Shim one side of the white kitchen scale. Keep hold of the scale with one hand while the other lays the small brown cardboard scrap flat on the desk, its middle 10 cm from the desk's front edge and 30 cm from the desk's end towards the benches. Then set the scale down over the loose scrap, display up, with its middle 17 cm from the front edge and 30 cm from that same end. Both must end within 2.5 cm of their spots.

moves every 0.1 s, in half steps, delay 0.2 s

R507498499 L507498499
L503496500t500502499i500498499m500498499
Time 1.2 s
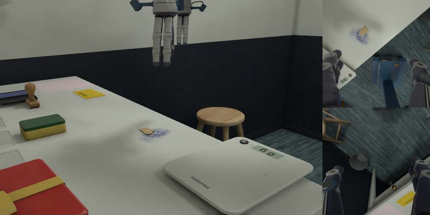C517 R522520535500600500483500401126t500425646i512574647m488574647e600426522 L503520424500600500517500599126t500575645i512426647m488426647e580426411

Lt500510494i500490495m500490495
R504498499 Lt500519488i500480489m500480489
Lt500523483i500476484m500476484
Lt500518485i500481486m500481486
hold
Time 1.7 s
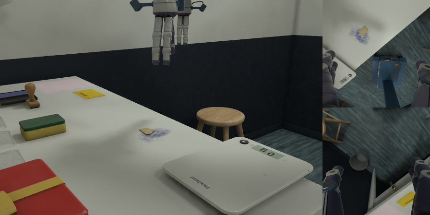C517 R522520535500600500483500401126t500425646i512574647m488574647e599426522 L503520424500600500517500599126t500592635i512408637m488408637e580426411

Lt500504496i500495496m500495496
hold
Rt500501500i500499500m500499500
R503500492494500503500t500512500i500488500m500488500 L509500495500506500500
R500504479487502506500 L513504488500514500500
R496510466480504507500t500510499i500490499m500490499 L517508480501524501500
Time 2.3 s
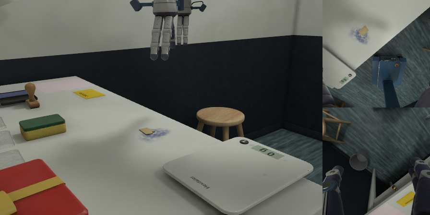C517 R522520534500600498483498401124t500429646i512570647m488570647e599426522 L503520424501600500519500598126t500602626i512398628m488398628e580426411

R493514453471506510500t500507499i500490499m500490499 L521512473500532503500
R490518447467506511500t500506500i500489500m500489500 L524516470499536501500
R490518447465506512500t500506500i500488500m500488500 L524516470500536500500
R490518447467506514500t500506500i500488500m500488500 L524514470500536500500
R490518444464506514500t500507500i500488500m500488500 L524516467500536500500
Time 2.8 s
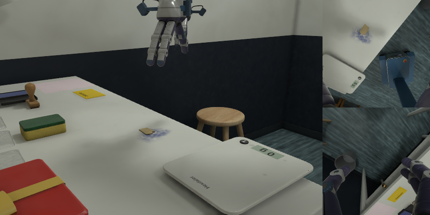C517 R519524524492597477480476405094t500442646i512553647m488553647e599428524 L507524418500600500543500590126t500602626i512398628m488398628e582423406

R490518444464506514500t500508500i500488500m500488500 L523516469499536501500
R489520446464506514500t500509500i500490500m500490500 L524516470499536501500
R490520444464506514500t500509500i500495500m500495500 L524514470500538500500
R490518444464506514500t500509500i500496500m500496500 L523514469500536500500
R490518444464506514500t500509500i500498500m500498500 L523516469499536501500
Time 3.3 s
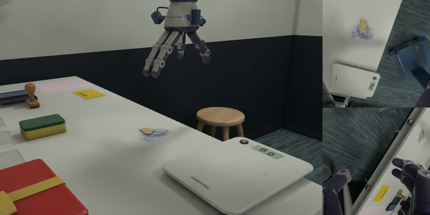C517 R514529508479583449479445419066t500453646i512536647m488536647e596433525 L512529411499600500571500570126t500602626i512398628m488398628e583421400

R492520443465506512500t500503500i500496500m500496500 L523516469499536501500
R492520443465506512500t500512498i500489498m500489498 L524514470499536499500
R490520441464506514500t500505499i500497499m500497499 L526514469499536499500
R490520441464506514500t500512498i500494499m500494499 L524516467499536501500
R492520443464506514500t500498501i500506501m500506501 L524516467499536501500
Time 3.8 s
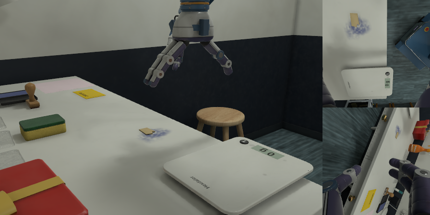C517 R509534493467561428483421441045t500466645i512529646m488529646e591444524 L518533403500600501591500542126t500602626i512398628m488398628e584420392

R492520440464506514500t500496501 L524516467499536501500
R490520441464506514500 L524514467499536499500
R492520440464506514500 L524514467499536499500
R493520442465506512500 L524514467499534501500
R496518442465506512500 L526514466499536501500
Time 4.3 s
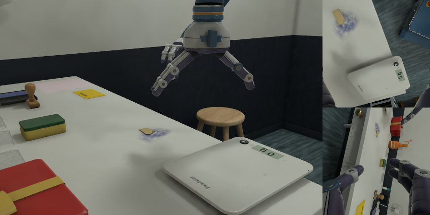C517 R504539478457531415491405470050t500466645i512533646m488533646e587461519 L523538395499600501600501508126t500602626i512398628m488398628e585421383

R497516443465506512500 L526514466497536500500
R498514450471504510500 L526516466497536500500
R505512463477504507500 L526516466499536499500
R510504478486504505500 L527514465499536499500
R513498488 L529514463497536500500
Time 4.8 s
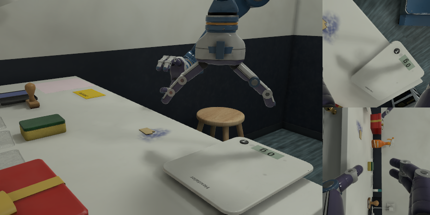C517 R500544464452503412499400497051t500465645i512533646m488533646e588483513 L528543387499600501597502474126t500602626i512398628m488398628e587423373

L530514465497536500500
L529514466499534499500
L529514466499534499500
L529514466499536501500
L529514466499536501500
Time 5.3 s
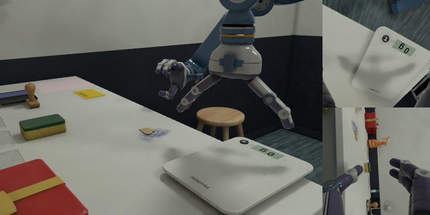C517 R500545462451498413501400502051t500465645i512533646m488533646e588485512 L534547379499600501582501443126t500602626i512398628m488398628e590427362

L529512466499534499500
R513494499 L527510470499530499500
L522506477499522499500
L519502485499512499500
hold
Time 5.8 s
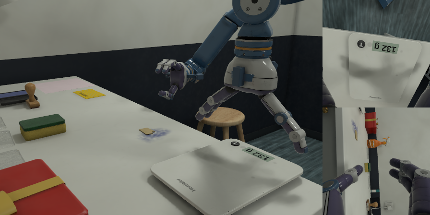C517 R500545462450498413501400502051t500465645i512533646m488533646e588485512 L538552372499600502560502420126t500602626i512398628m488398628e594431353

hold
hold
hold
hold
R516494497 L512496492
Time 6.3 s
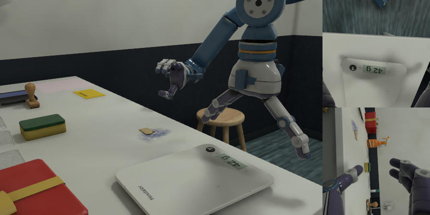C517 R500545463450498413501400502051t500465645i512533646m488533646e588485512 L539552371500600502558501418126t500602626i512398628m488398628e594431352

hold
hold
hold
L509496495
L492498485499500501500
